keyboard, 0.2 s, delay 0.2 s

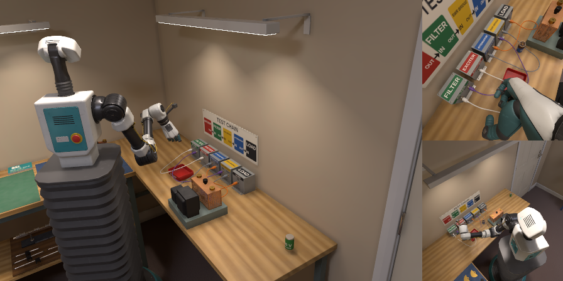R -260 804 1848, 5 75 66, 54 53 -65, 25, tips 16 19 107, 16 74 108, 6 43 74, -10 40 66, -21 39 60. Base. Camera 997, -3 41 91, 100 6 0

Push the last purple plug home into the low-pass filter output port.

> a1 f1 w1
